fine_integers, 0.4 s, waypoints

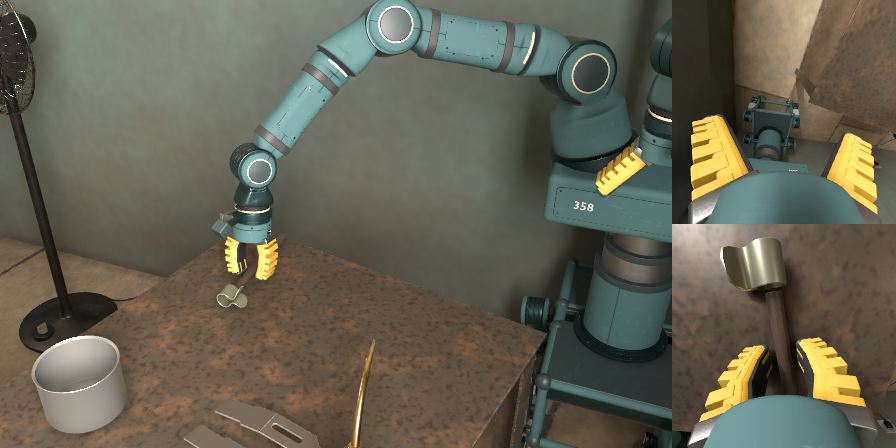R 480 -660 15, 21 1 -98, 1 -100 0, 29. L 516 -27 303, 0 0 -100, 0 -100 0, 87. Camera 1405 -89 750, -79 -34 -51, -39 92 -2
48043,-66006,1467,-31200,-110,-3251,2908,51648,-2733,30300,31412,0,6,8696

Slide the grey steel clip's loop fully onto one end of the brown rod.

48044,-66012,1365,-31205,-107,-3256,833,51650,-2739,30290,31414,1,3,8702
